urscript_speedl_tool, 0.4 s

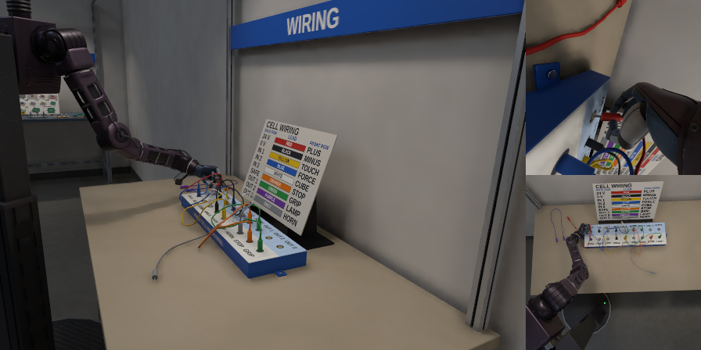R -153 411 1388, 59 47 -66, 74 0 67, 1, tips 10 28 90, 17 47 92, 6 38 53, -8 37 46, -19 35 43. Base. Camera 481, 1 25 97, 100 -3 0

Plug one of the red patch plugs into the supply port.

speedl(in_tool([-0.001, -0.003, 0.000, 0.00, 0.00, 0.00]), a=5)
rq_move(255)
set_thumb([0.001, 0.004, -0.003])
set_index([0.002, -0.003, -0.002])
set_middle([0.000, 0.000, 0.000])
set_ring([0.000, 0.000, 0.000])
set_little([0.000, 0.000, 0.000])
set_base([0.000, 0.000, 0.000])
